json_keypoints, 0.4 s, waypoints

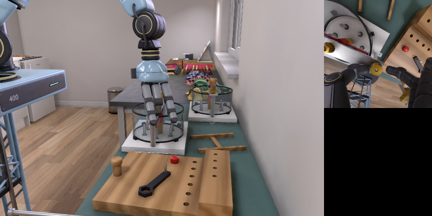R 554 93 143, 3 -6 -100, 45 -89 7, 40, tips 0 -33 158, 30 124 157, 0 30 160, -30 124 158. Camera 731 -689 406, -18 94 -29, 98 18 -1
{"arm": {"points": [551.3, 100.1, 262.9, 541.1, 119.3, 141.2, 567.9, 66.2, 145.2], "thumb": [0.0, -32.9, 157.7], "index": [30.3, 124.4, 157.3], "middle": [0.0, 30.1, 159.9], "ring": [-30.3, 123.6, 158.1]}}

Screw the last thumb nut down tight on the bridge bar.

{"arm": {"points": [547.1, 96.7, 262.7, 527.0, 104.8, 140.9, 583.1, 85.0, 145.0], "thumb": [0.0, -33.2, 157.5], "index": [30.3, 124.2, 157.6], "middle": [0.0, 30.3, 159.2], "ring": [-30.3, 125.3, 156.3]}}
